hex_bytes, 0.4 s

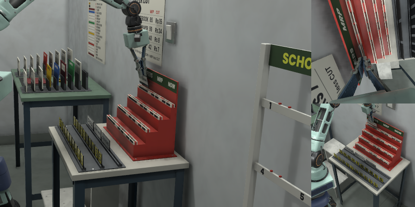R -43 311 1799, 20 98 8, -90 22 -37, 3. Base. Camera 572, 1 24 97, 100 -5 0

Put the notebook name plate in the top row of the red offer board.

7F68038987FE7F280BFFF800800800
